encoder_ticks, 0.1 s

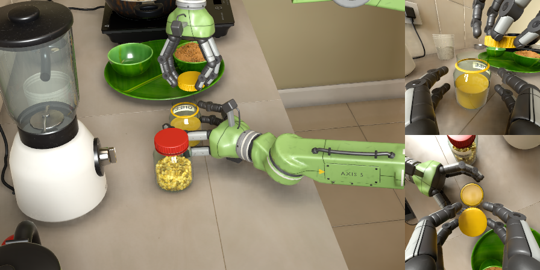R joints 7 59 31 17 61 -129 66, 717 -218 126, 9 23 -97, 92 -39 0, 36, tips 18 -26 147, 18 26 146, -18 33 147, -18 -33 147. L joints -22 18 37 29 95 -28 6, 727 -179 44, 69 -72 -10, -72 -69 0, 90, tips 18 53 146, 18 -53 147, -18 -53 147, -18 53 146. Torso joints 619. Camera 788 890 786, -7 -81 -58, -99 11 -3
2129,2721,2403,2242,2737,575,2800,36,18,-26,147,18,26,146,-18,33,147,-18,-33,147,1793,2253,2469,2381,3134,1734,2115,90,18,53,146,18,-53,147,-18,-53,147,-18,53,146,619

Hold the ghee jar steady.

2128,2719,2405,2242,2737,575,2801,36,18,-26,147,18,26,146,-18,2,137,-18,-2,137,1794,2253,2469,2381,3135,1732,2115,90,18,53,146,18,-54,147,-18,-53,147,-18,54,146,619
